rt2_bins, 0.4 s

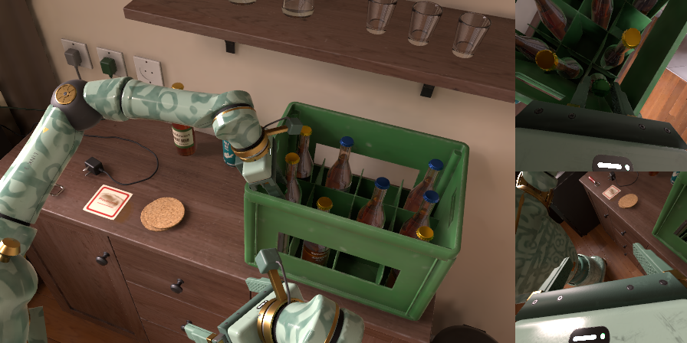R 446 -8 1114, -34 69 -64, 93 34 -12, 110. L 649 211 1056, 38 -20 -90, -45 -89 0, 38. Camera 353 -314 1750, 29 62 -73, 91 -41 1

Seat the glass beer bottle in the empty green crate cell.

0 128 128 128 128 128 128 0 128 128 137 128 128 128 167
